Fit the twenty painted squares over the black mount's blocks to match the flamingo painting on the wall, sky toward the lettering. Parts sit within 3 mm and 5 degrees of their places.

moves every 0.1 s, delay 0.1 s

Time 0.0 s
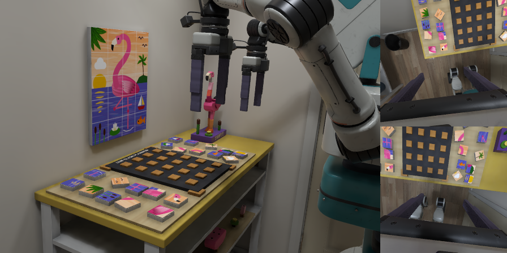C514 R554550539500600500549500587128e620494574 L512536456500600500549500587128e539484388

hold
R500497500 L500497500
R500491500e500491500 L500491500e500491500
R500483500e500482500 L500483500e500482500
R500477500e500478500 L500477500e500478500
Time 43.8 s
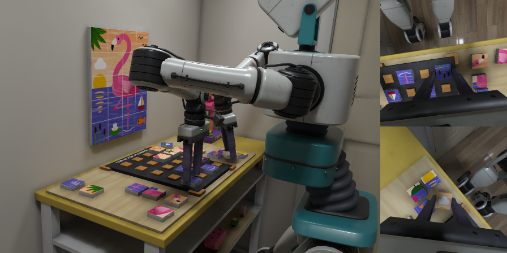C514 R545602566523597506524500403049e580503606 L505600500500600501452501412055e477512434

R483491491500486500500 L484492496
R480493490500483499500 L482494495
R478494490500482499500 L481495494
R477496489500482500500 L480496494499499500500
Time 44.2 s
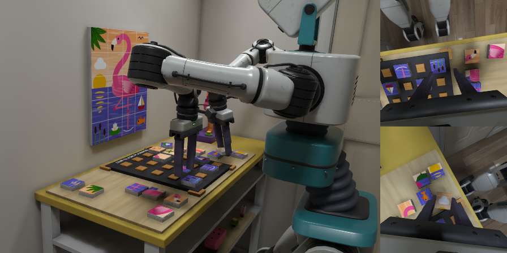C514 R536598562522597512548500412048e571501600 L497597498500600501452501412064e477511427

R478496489500482501500 L480497494
R478496489499482501500 L481497495e501496491
R478497489499482500500 L480497495
R478498489500482500500 L481498494
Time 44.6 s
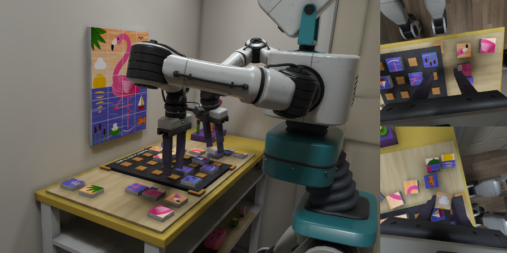C514 R526596557518597517570500429048e563501594 L488595495500600500453500412064e477510423

R478498489500482501500e483497484 L481499494500499500500
R478497489500482500500 L480499494
R478497489500482500500 L480499494
R478499489500482501500 L481499495
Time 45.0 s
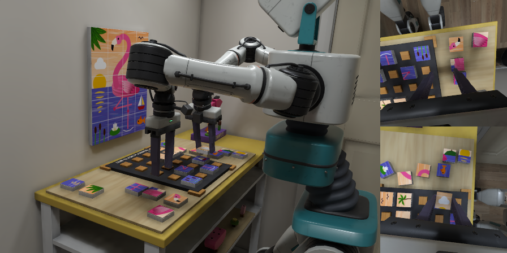C514 R517595552513597521585500448048e557500589 L481595493501600500454500411064e478510420

R478499489500482501500 L481499495
R478498489500482500500 L481499495500499501500
R478498489500482500500 L480500494
R478499489500482501500 L480500494
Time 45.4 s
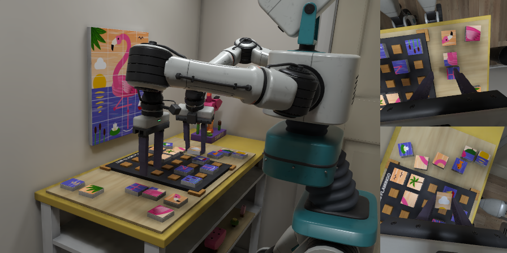C514 R506594547506597524597500477048e551502582 L471594490500600500455500411064e478511417

R477499489500482501500 L481500495
R478499489500482500500 L481500495500499500500
R478500490500482500500 L481500494
R478500489500481500500 L481500494
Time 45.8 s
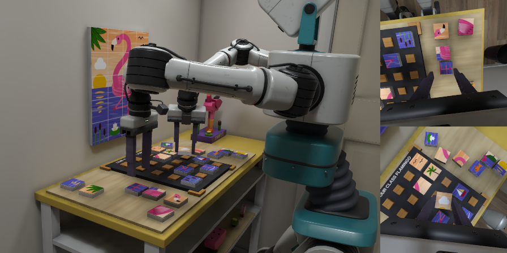C514 R496594542499597525600500505048e546503576 L462594488500600500455500411064e478512416

R478499489499481500500 L480501495
R477500489499482501500 L480501495e500499501
R477501489500482501500 L481501495e500499501
R478500489500482500500 L481501494500499501500e500501500
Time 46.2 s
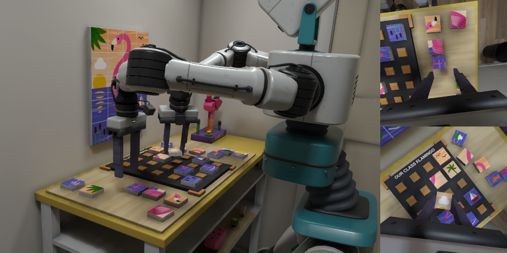C514 R488594538493597523595500530048e544505573 L455594486500600500455500411064e478512416

R478500489500482500500 L481502494e500502500
R478501489500482501500 L480502495e499503503
R478501489500482501500 L481502495e499501504
R478502489500482501500 L481502494500499500500
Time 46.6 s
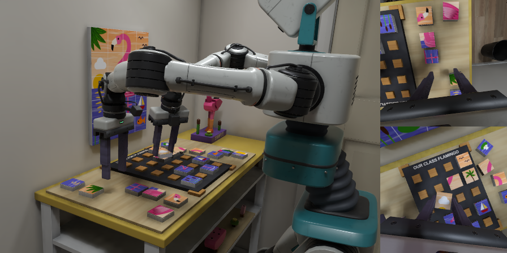C514 R478594533487597520584500555048e541507567 L446595483500600500456500410064e478513417

R478502489500482501500 L480503494
R478503490500482500500 L480504495
R478504489500482500500 L481505495
R479505489500482501500 L482505495
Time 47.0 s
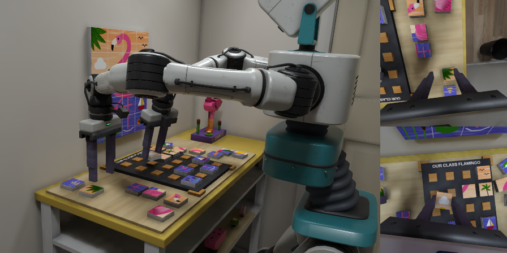C514 R467596527482597515563500578048e538512561 L436597480501600500457500410064e477515419

R482506491500485501500 L484507496
R486508494500489500500 L488509497
R493511497500494500500 L494511498
R498512498 L498512499500499501500
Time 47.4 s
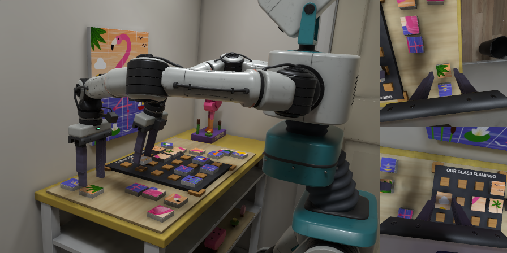C514 R461599524480597512548500587048e536516557 L431600479500600500457500410064e477517421

R500507500 L500508500
L500502500500500500500
hold
hold
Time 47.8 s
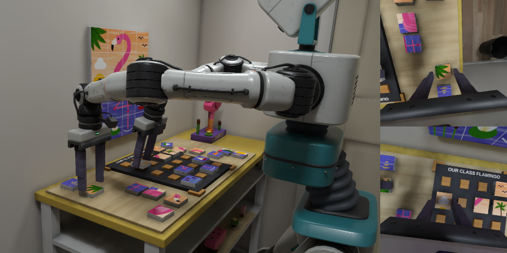C514 R461601524479597512548500588048e536517557 L431603479500600500457500409064e477519422

R501501500500500500496
R502503499500500500508 L500501500
R502505499 L500505501
R501506500 L500509501
R500508500 L499512501
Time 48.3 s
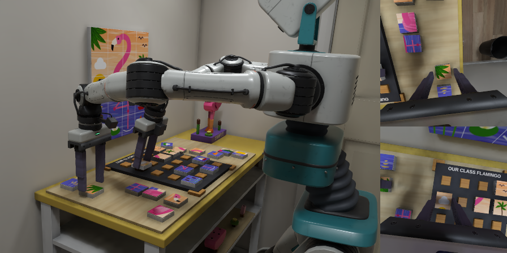C514 R462603524479597512548500588048e536518557 L431604479500600500457500409064e477520422

R500509500 L499512500
R501508500 L500508500
hold
R501508500
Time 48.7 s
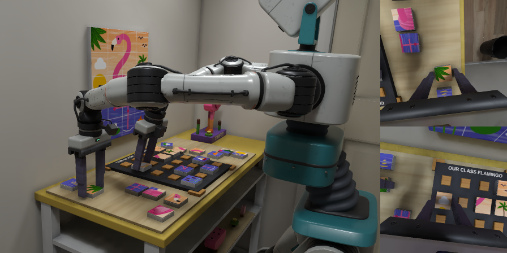C514 R462604524478597512548500588049e536519557 L431608479500600500458500409064e477521423

R501508500499500499510 L499500500500500500482
R501508500499500499507
hold
hold
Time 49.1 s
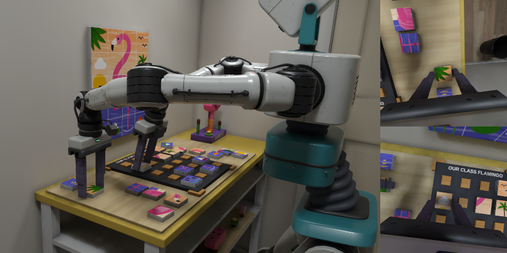C514 R462604524478597511548500588049e536519557 L431608479500600500457500410064e477522423

L500501500
hold
R500499500 L500498500
R500490500 L500489500
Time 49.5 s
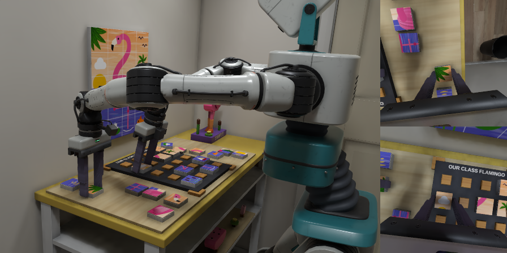C514 R462606524479597511548500588056e536520557 L431608479500600500457500409049e477522423

R500480501 L500479501500499500497e501488498
R503481504 L501480503500495500500e500488501
R506488506500501500508 L502487506500491500500e500492503
R508493510 L503492509500486500500
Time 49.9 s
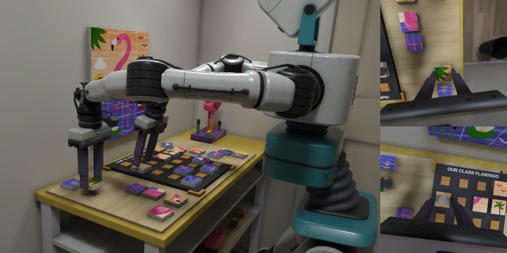C514 R462599524479597511548500588056e537516559 L431602479500600500461500408048e477518422

R510494512 L503494511500482500500
R511495514500501499500 L504495511500481500500
R510496514 L504495511500481500500
R510497513499500499500 L503496511500482500500
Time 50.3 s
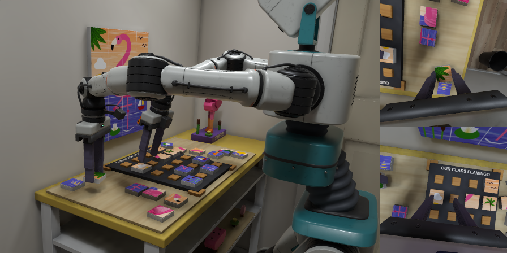C514 R467596530479597512549500587064e540512567 L433598484500600500488500401048e477516425

R511498513499500499500 L503497511500482500500
R511498513500501499500 L504497511500481500500e500495509
R511498513500501499500 L504497512500481500500
R511498513e508494513 L503497511500481500500
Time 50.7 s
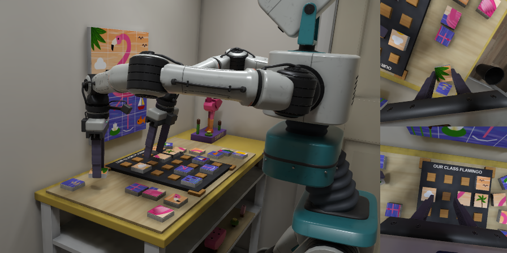C514 R472595536480597511550500587064e544511574 L434597489500600500517500401048e477515429

R511498513500501499500e508494512 L504498511500482500500
R511499513e508496512 L504498511500482500500
R511499514499500499500e509496513 L503498511500481500500
R510499514499500499500 L503498511500481500500
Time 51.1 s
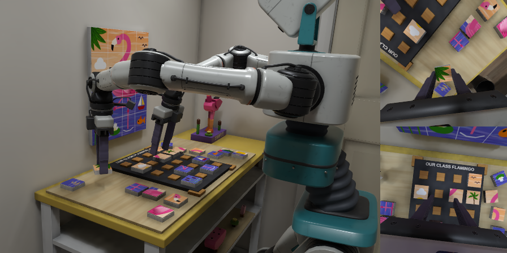C514 R477595542481598511551500586064e548508579 L436596495500600500544500410048e477514434

R510499513500501499500 L504498511500481500500
R511499513500501499500 L504498512500482500500
R511499514 L503499511500482500500
R511500513500501499500 L504499511500481500500
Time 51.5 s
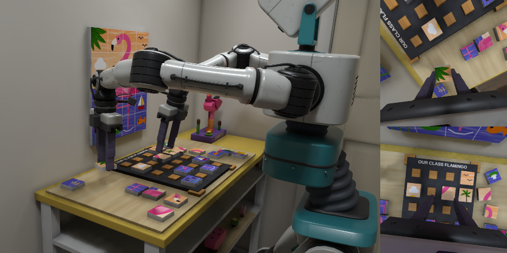C514 R481594548482598510551500586064e552507585 L437595499500600500568500427048e477514438

R511500513 L504499511500481500500
R510499513 L504499511500481500500
R510499513499500499500 L503499511500481500500e502497510
R511500513 L503499511500482500500e502497511
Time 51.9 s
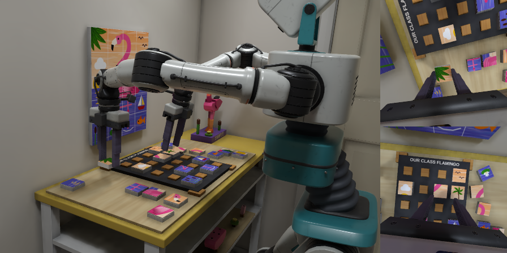C514 R485594553483598511552500585064e555507589 L439595504500600500585500447048e477514441

R511500513500501499500 L503499512500482500500e503498509
R511500513500501499500 L504500511500481500500e502499510
R511501513 L503500511500481500500
R511501514500501499500 L503500511500482500500
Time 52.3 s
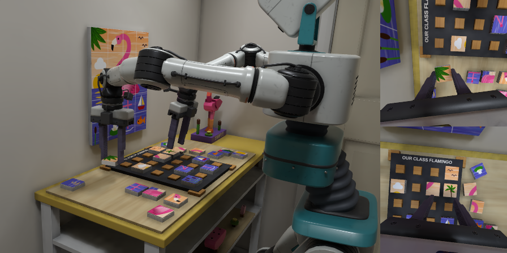C514 R491594560484598510553500585064e562506595 L441594509500600500597500477048e478513447

R511501514 L504500511500482500500
R511501513499500499500 L504500511500481500500
R511501513499501499500 L504500511501481500500
R510501513 L504500511501481500500
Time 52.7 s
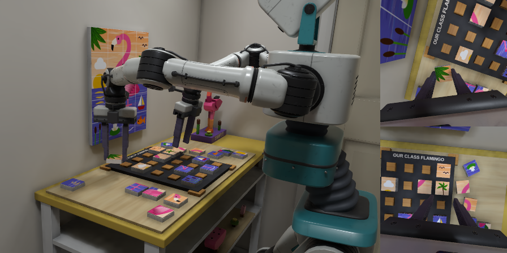C514 R495594566485598509554500584064e567506599 L442594514500600500600500506048e479514451

R510501513 L503500511500482500500e504498512
R511501513500500499500 L503501511500482500500
R511501514 L503500511500481501500
R511501513500501499500 L504501511500481500500
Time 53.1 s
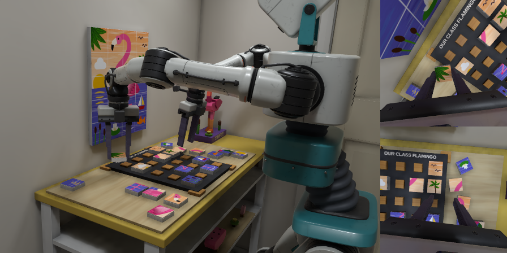C514 R500595572486599509554500584064e572507602 L444595519500600500594500534048e481514455

R511502513 L504501511500482500500
R511503514 L504502511500481500500
R510503513499501499500 L504502511500481500500
R510503513 L503502511500482500500
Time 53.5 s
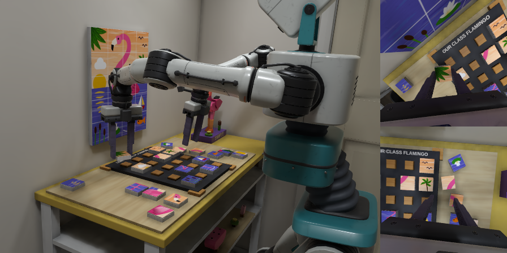C514 R505596578487599509555500583064e578508606 L445595524500600500580500560048e483515460

R511503514e512499505 L503503511500482500500
R511504513 L503504511500481500500
R510505512500501499500 L503504511500482500500e507501513
R509507511 L503506509500485500500
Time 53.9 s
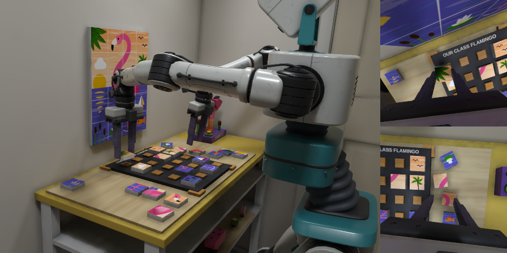C514 R510597583488599508556500583064e583508608 L447597529500600500560500580048e485516466

R507508508 L502508507500489501500
R504511504 L501511503500494501500
R501512501 L500511501
R500508500 L500507500
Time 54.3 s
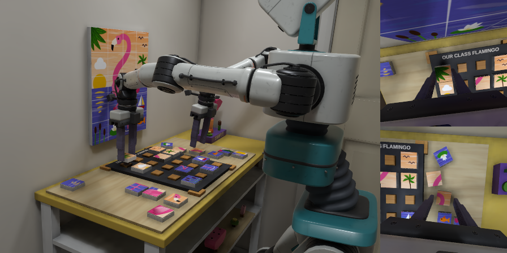C514 R512601586489599508556500583064e585509609 L448600531500600500548500588048e486518469

hold
L500500500
hold
R499500500
R500504500499500500500 L501503501500500499500
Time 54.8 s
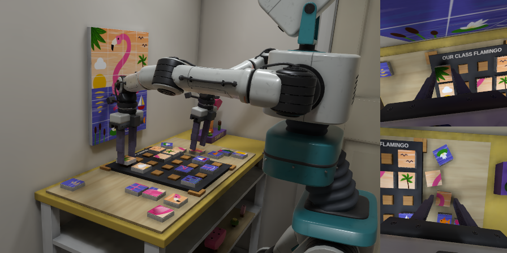C514 R512603586489599508557500582064e584510609 L447602531499600500548500588048e486519469

R500510501 L501506501
R500513501 L500509501
R500512500 L499510500
R500507500 L500508500
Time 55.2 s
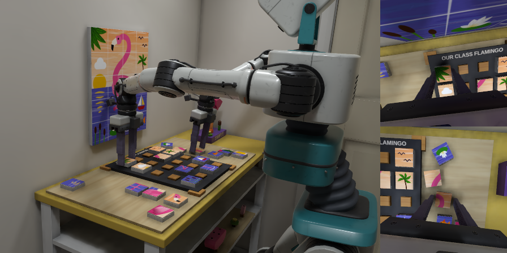C514 R512607586489599507556500583064e584512609 L448604532500600500548500588048e487521470

L500508500
hold
R499501500500500500483 L500508500500500500507
hold
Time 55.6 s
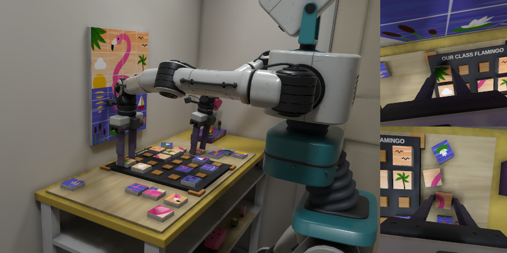C514 R512608586489599508557500582064e584513609 L448604532500600500548500588048e487521470

hold
hold
R500498501 L500499500
R500488501 L500488500
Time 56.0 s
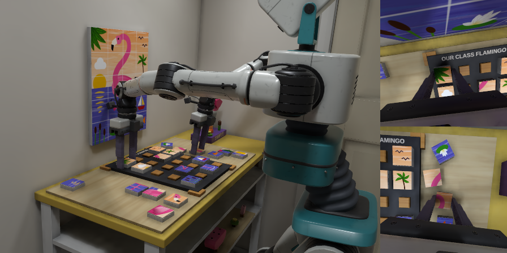C514 R512608587489599507557500582049e584513609 L448606532500600500548500588055e487522470

R498478499500500500497 L498479498
R489476494500499500500 L492478490501500501500
R478480488 L485481481501500501509
R466484483500498500500 L477487472501499502500e489485473
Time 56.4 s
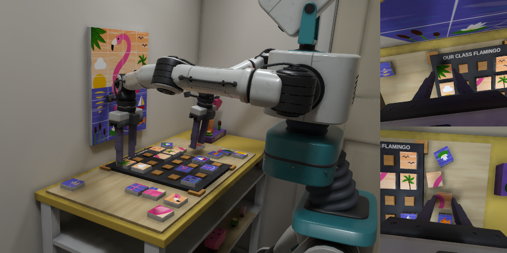C514 R509600585488599507556500583048e581509607 L445598529499600501548500588055e484516464

R460489479501497500500 L472491466502499503500
R457492477501497500500e460497476 L470494463502500503500
R457494477500498500500e460500473 L470496462502500502500
R457496478500498500500e464504472 L471499462501499502500
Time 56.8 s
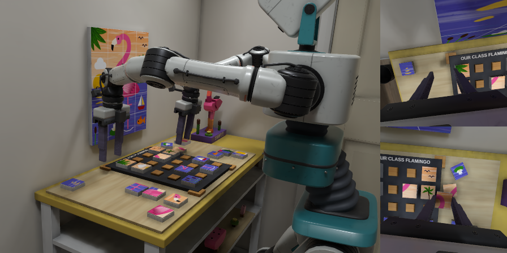C514 R491595576489599508553500585048e564508597 L433594514494600504547499588064e479512449

R457499478500497501500e464507469 L471501463501499503500
R456502478500497501500 L470504463501500504500
R458505478500498501500 L471507464501500503500
R465510482501498501500 L476512470501499502500
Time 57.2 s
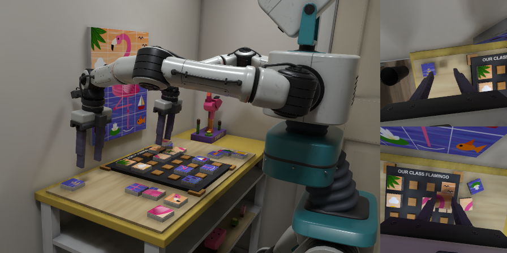C514 R474594567489599507550500587048e551511585 L422595499490599505547500588064e477513440

R474513487 L483515478501499502500
R486514494500499501500 L491515489
R495513499 L497513497e500504502
R499508501 L500507500
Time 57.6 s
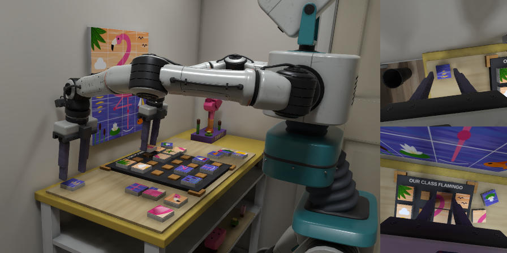C514 R463600560489599506548500588048e542519572 L414601489488599507546499589064e477518436

R500503501
hold
hold
R501503501500500501500 L500505501
